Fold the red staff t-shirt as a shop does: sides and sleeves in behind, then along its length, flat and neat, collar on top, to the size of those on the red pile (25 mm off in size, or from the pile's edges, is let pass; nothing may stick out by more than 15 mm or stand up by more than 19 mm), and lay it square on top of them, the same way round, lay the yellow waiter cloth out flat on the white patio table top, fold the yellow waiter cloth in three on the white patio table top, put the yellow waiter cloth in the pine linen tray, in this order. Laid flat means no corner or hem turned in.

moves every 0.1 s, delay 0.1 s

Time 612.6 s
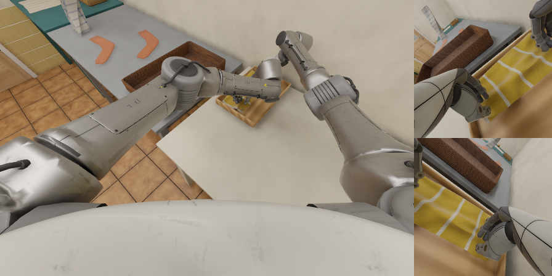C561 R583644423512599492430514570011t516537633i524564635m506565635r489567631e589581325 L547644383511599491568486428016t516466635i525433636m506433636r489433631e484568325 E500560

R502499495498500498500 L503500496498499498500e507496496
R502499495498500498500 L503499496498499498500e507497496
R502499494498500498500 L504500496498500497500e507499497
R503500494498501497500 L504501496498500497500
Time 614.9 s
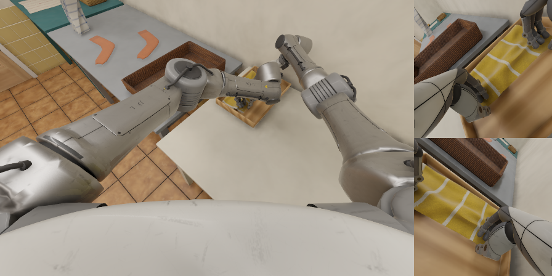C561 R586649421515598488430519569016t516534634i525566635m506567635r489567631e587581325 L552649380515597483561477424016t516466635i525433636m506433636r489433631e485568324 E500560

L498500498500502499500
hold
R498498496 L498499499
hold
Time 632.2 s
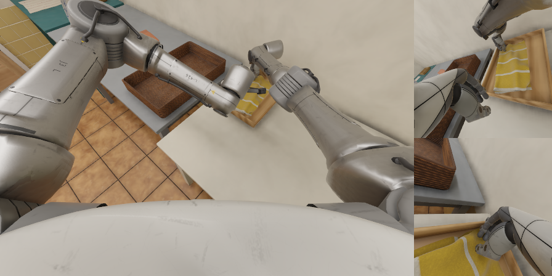C561 R572651440505600496496504600015t516535634i525565635m506566635r489567631e563578331 L526625364500600500504500400016t516465634i525434635m506433636r489433631e442545338 E500560

Ri500503501
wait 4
Ri501504502
hold
hold
hold
R499498495e507505496
R499496494i501505501e514511494
R499491492i501504501e519516492
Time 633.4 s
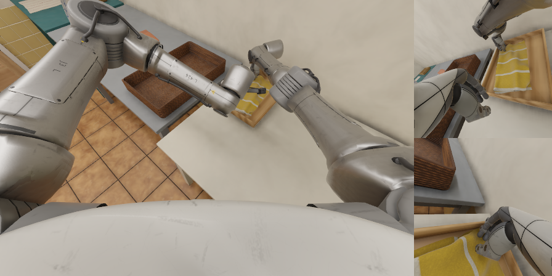C561 R572650440505600495496505600016t516535634i525567636m506567635r489567631e567580330 L526625364500600500504500400016t516465634i525434635m506433636r489433631e442545338 E500560

R499484491
R499482485500497501500i500499500
R497485479500494501500i499497499
R498491476499492501500i499497499
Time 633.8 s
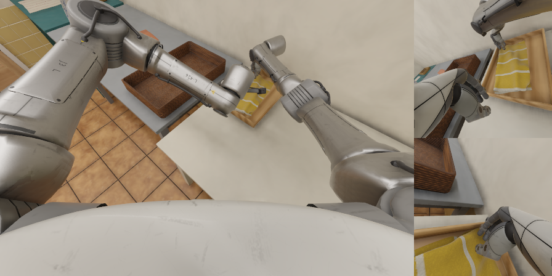C561 R572645435505600495493505600017t516535634i526569637m506567635r489567631e580590323 L526625363500600500504500400016t516465634i525434635m506433636r489433631e442545337 E500560

R498494475498490501500
R498496475498489501500
R497497474498489501500
R497498474498489501500
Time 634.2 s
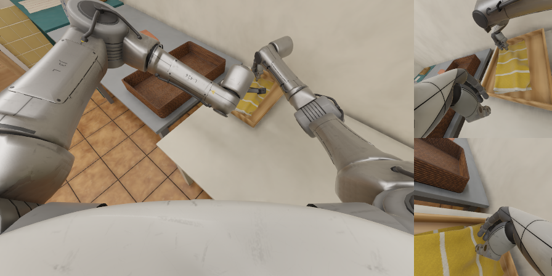C561 R571643425505600495479506597016t516535634i525567636m506567635r489567631e591597316 L525626364500600500504500400016t516465634i525434635m506433636r489433631e442545338 E500560

R497498475498489501500
R498499475498489501500
R498500475498489501500
R498501475498489501500
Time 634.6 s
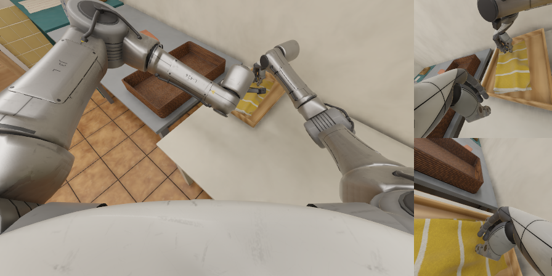C561 R570642415506600494463507593016t516535634i525567636m506567635r489567631e599601309 L525626364500600500504500400016t516465634i525434635m506433636r489433631e442545338 E500560

R497502475498489501500
R497505476498490501500
R497507479499492501500
R498512486499495500500
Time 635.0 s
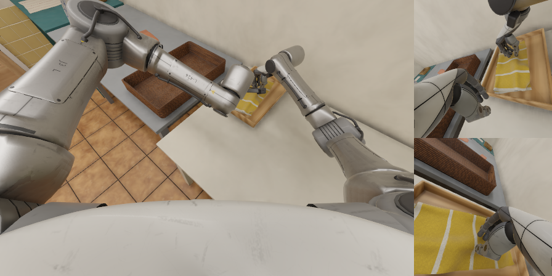C561 R569644405506600493449509586016t516535634i525567636m506567635r489567631e604605303 L525625364500600500504500400016t516465634i525434635m506433636r489433631e442545338 E500560

R498514492
R498511497
R499507498
R499503499
